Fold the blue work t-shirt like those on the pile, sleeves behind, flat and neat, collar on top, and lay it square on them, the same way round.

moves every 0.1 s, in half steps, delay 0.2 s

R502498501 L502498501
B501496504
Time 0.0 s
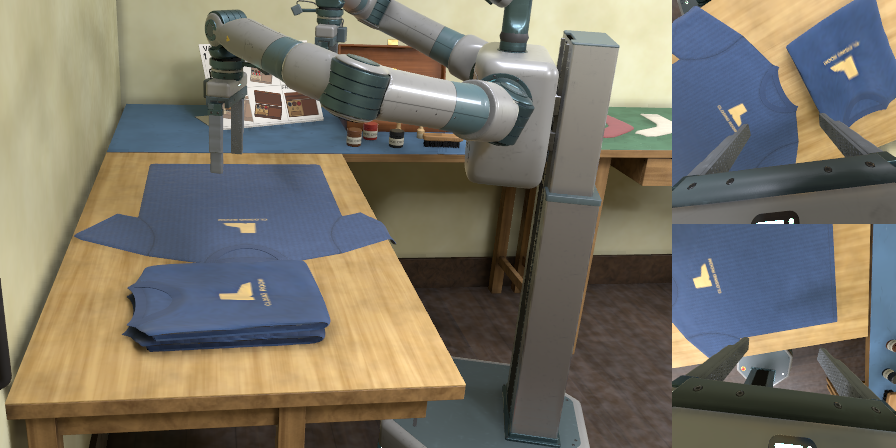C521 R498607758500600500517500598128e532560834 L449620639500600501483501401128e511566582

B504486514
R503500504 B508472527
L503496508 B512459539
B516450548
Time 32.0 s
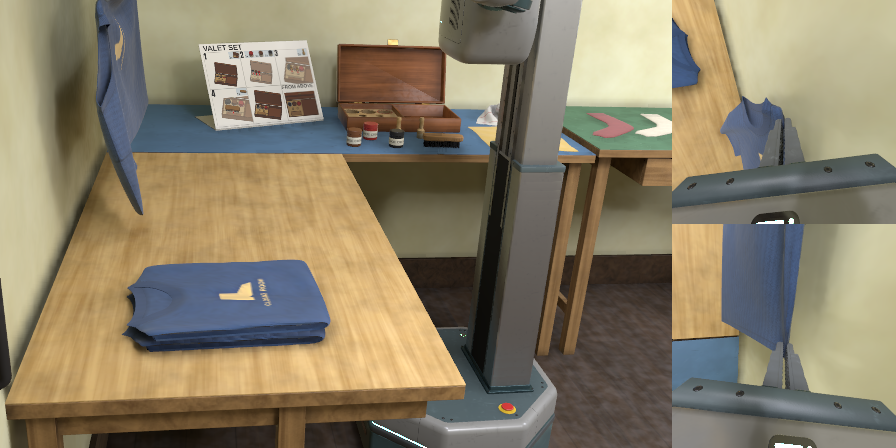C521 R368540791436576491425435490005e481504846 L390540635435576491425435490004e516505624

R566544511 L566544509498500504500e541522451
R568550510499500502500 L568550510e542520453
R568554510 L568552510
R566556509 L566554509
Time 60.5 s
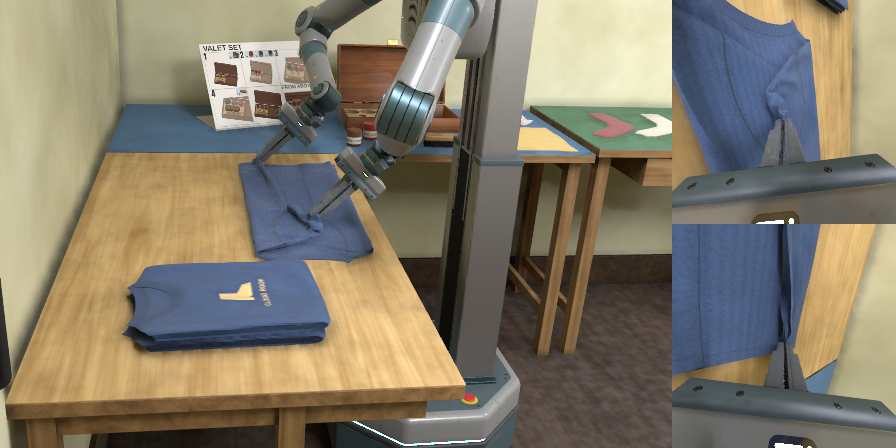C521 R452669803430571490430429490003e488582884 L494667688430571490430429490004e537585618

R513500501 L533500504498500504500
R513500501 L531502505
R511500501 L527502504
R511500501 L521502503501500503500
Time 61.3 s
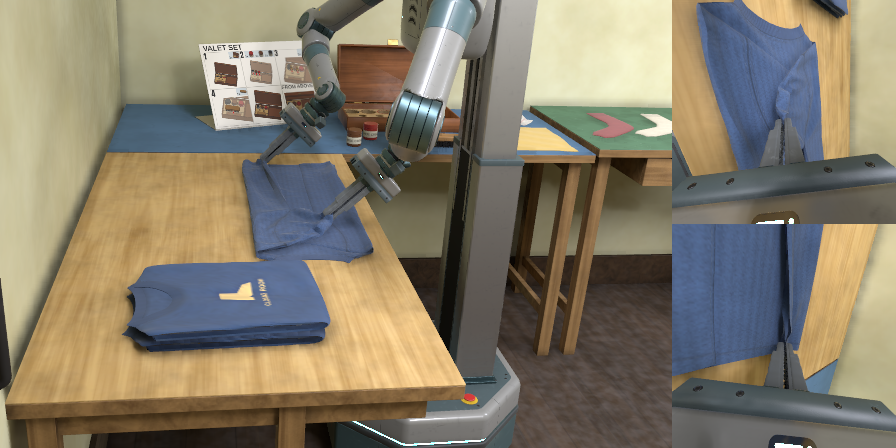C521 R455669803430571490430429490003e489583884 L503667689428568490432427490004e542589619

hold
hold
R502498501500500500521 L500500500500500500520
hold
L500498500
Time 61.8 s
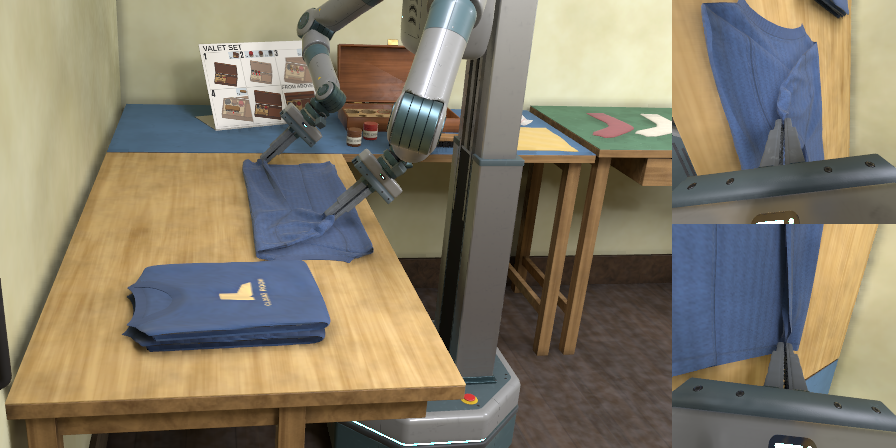C521 R455669803430571490430429490003e489583884 L503667689428568490432427490004e542589619

hold
hold
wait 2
R513492501 L514494502
R525486503500500500503 L527486504498500499503
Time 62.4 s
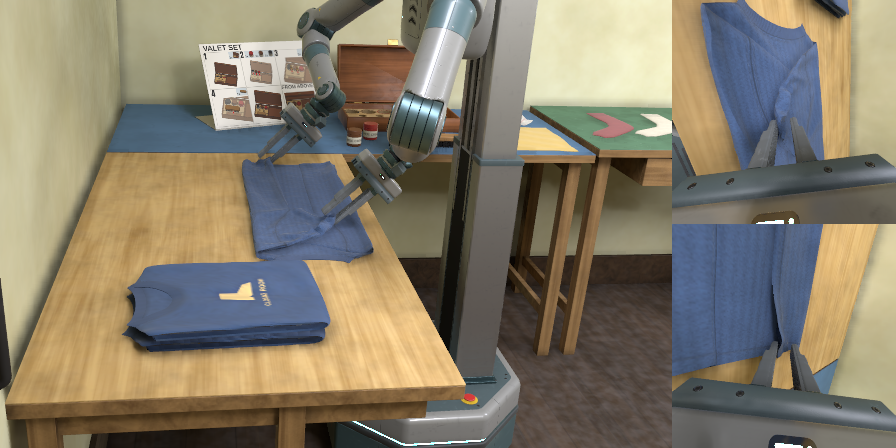C521 R455669803430571490430429490024e489583884 L503667689428568490432427490024e542589618

R541476506501500498500 L540478505500500496500
R549468508500502496503e506492511 L546470506500502491503e530498488
R545464508499504484500 L533468509499504479500e517486483
R535462505499508473503 L518466513498508471504e489474486
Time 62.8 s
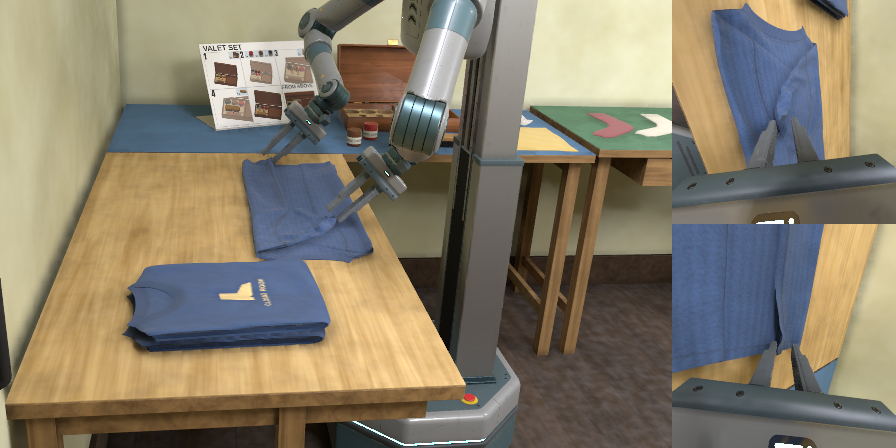C521 R459667804430571490429430490030e490583885 L507665690429569490431428490030e544590618

R524466505499510464500 L502468519498510462500
R520470505498510462503 L494474526497512459500
R521474503495514463500 L492480532497516459500
R525476503493520464500 L488484536495522463504
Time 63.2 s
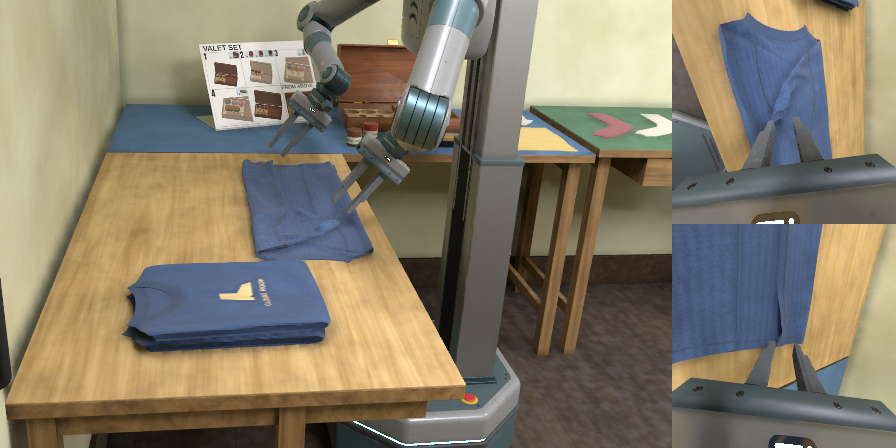C521 R464661805441580492420440494036e489578887 L510660691441580492420440494034e544586616

R529478505491526467500 L483484541495526464500
R531482505493528468504 L474484545494528466500
R531486505492530470500 L467484551494530466500
R531488505494530471500 L459488556493530468504
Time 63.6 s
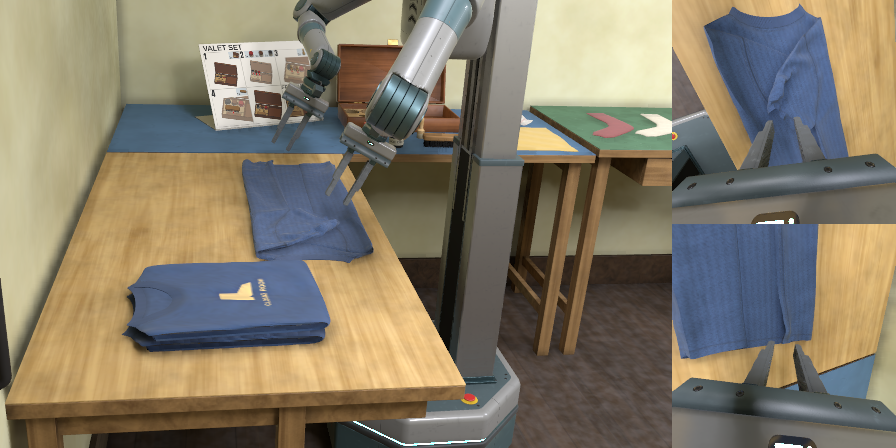C521 R468658806457590495410457505040e486573889 L507658697458591495409458505038e532582617

R529490505493528472500 L457490555494528471500e395462550
R527492504494524475500 L458492551495524473500
R522494504496518480500 L467494542495518478500
R518496504498514486503 L474496532497514483500
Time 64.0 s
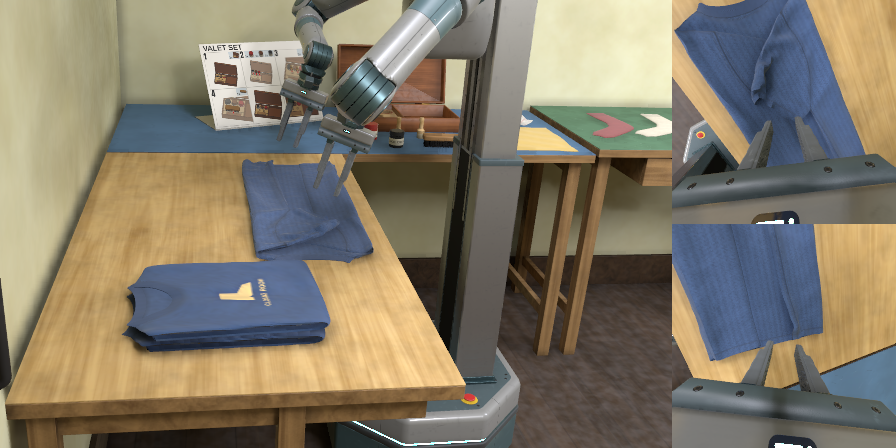C521 R472656806472596497406473522040e485570890 L500656706474596497406475522042e516577624

R513498501 L485496522
hold
hold
hold
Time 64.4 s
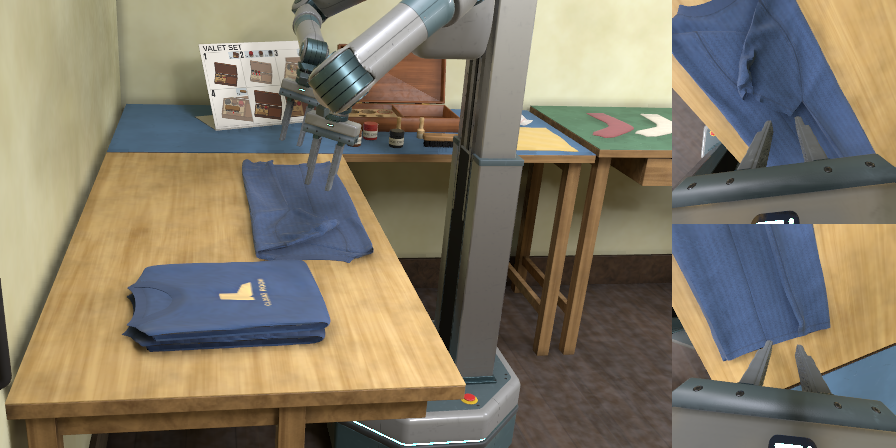C521 R475656807479598497406481529043e485569891 L496656711482598497406484529042e506573630

hold
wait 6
L499502493499504497495
L495504487500508496485
L491510476500516491500
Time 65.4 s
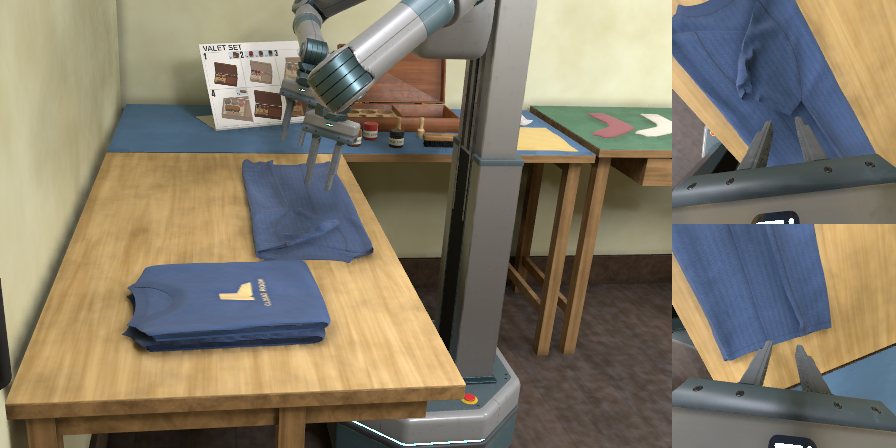C521 R475656807479598497406481529043e485569891 L496656711483598498406484529040e505572630

L490514469500522487485
L490522460499528482500
L491528454500534480488
L494534451500536480500
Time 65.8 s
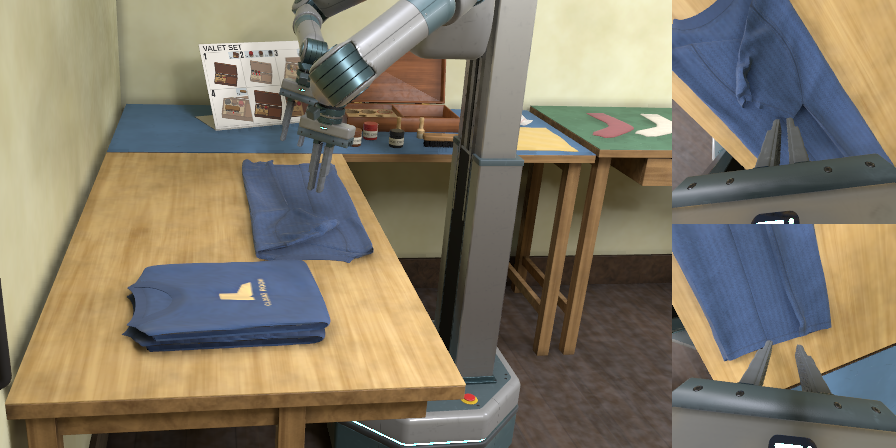C521 R475656807479598497406481529043e485569890 L494658707488599498408489538012e506569628

L499538451501536483500
L503544455501534489500
L509548458499530493500
L518544457499526497500
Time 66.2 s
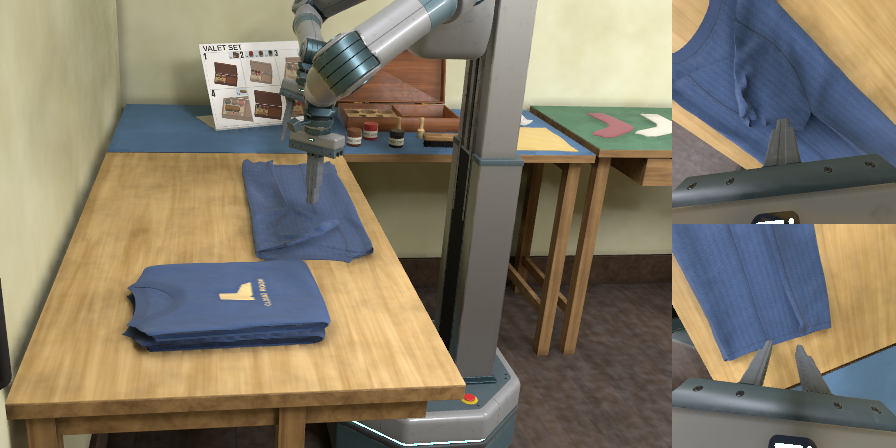C521 R475656807479598497406481529043e485569891 L493663700498600500417498555000e507563623

L524536454500522500500
L534522452
L543512454500508500500
L549504457e539488468
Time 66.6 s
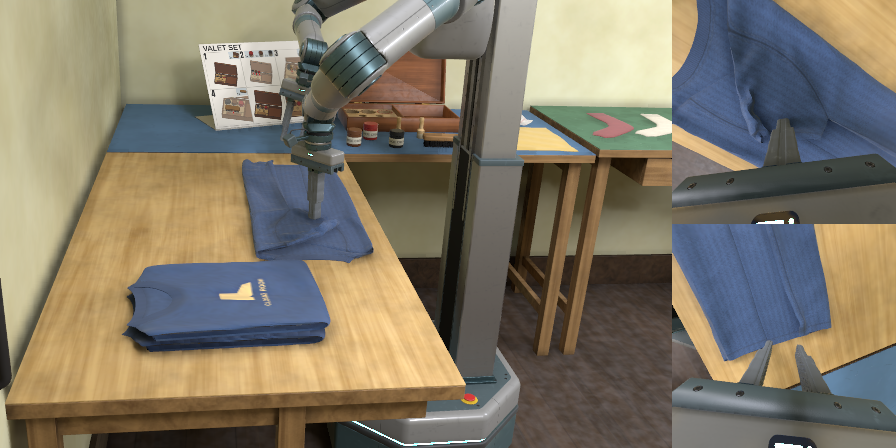C521 R475656807479598497406481529043e485569891 L496670693500600500425500566000e511563621

L551500457
L552498456
L551498453
L552496454
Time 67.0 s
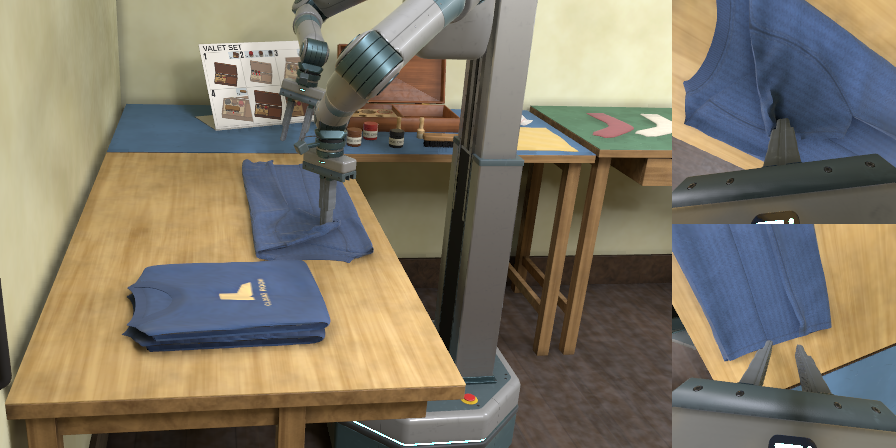C521 R475656807479598497406481529043e485569891 L503671686500600500427500568000e518562615

L550490455
L542478462
L532466473500502500510
L516454490500504500508
